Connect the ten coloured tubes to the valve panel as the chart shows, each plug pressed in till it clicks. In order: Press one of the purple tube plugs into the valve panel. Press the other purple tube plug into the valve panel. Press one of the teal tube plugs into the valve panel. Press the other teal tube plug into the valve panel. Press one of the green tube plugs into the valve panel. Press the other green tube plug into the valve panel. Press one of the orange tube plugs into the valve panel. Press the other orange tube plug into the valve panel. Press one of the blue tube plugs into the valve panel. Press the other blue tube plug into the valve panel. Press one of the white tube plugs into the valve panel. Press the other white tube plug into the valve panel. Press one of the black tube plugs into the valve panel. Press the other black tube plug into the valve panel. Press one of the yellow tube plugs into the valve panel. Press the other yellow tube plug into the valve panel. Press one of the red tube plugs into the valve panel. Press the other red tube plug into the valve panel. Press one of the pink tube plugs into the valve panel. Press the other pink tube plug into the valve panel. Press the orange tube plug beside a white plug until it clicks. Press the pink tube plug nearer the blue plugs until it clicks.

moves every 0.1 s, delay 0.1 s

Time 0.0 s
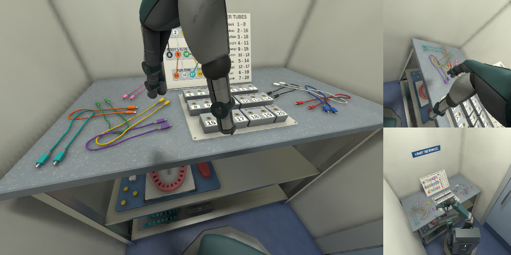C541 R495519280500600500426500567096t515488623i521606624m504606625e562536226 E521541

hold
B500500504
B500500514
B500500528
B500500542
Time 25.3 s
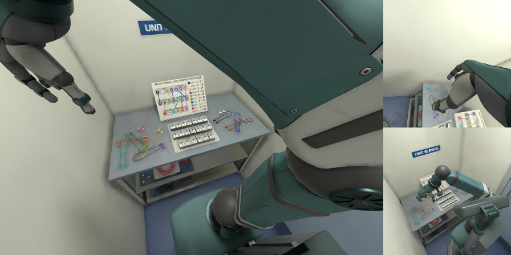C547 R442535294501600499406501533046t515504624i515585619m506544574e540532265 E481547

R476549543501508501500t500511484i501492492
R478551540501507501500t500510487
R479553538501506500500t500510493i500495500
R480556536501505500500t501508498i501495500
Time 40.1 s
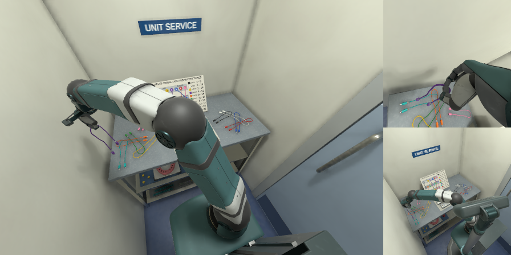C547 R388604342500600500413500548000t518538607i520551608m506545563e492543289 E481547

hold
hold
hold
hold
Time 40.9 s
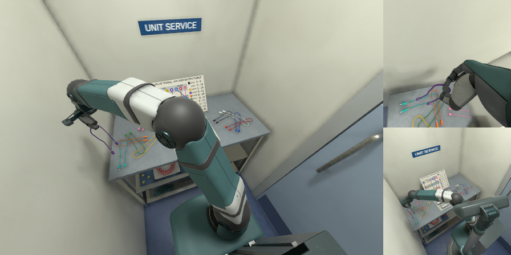C547 R388604342500600500413500548000t518538607i520551608m506545563e492543289 E481547

hold
hold
hold
hold
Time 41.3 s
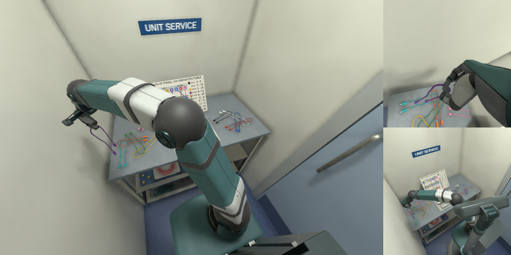C547 R388604342500600500413500548000t518538607i520551608m506545563e492543289 E481547

hold
hold
hold
hold
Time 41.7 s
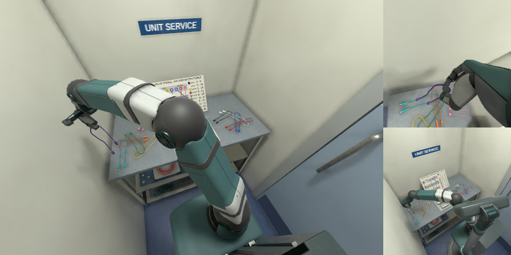C547 R388604342500600500413500548000t518538607i520551608m506545563e492543289 E481547

hold
hold
hold
hold
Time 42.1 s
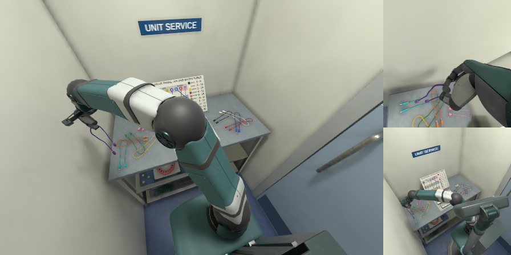C547 R388604342500600500413500548000t518538607i520551608m506545563e492543289 E481547

R512503504500502500500
R526507507500504500500
R541510511500506500500
R549512513500507500500
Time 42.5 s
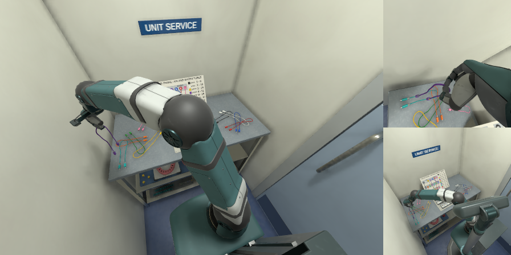C547 R395606344499600500414499552000t518538607i520551608m506545563e495541288 E481547

R552514515500508499500
R553514515500508499500
R554514516500509499500
R554514516500509499500
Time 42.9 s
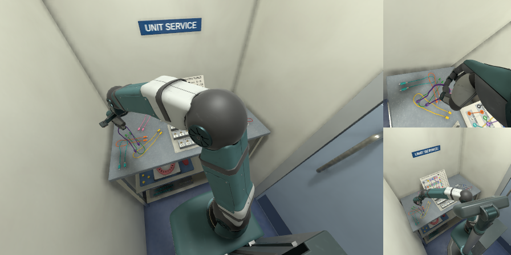C547 R416612350499600500421500561000t518538607i520551608m506545563e508536284 E481547

R554514516500510499500
R553515516500510499500
R550521515500510500500
R542530512500508500500
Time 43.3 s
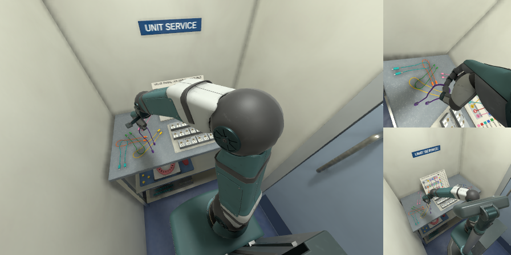C547 R437618356499600500430500572000t518538607i520551608m506545563e517533280 E481547

R519540504500503499500
R496547496500498499500
R481549491500495499500
R474547488500493500500
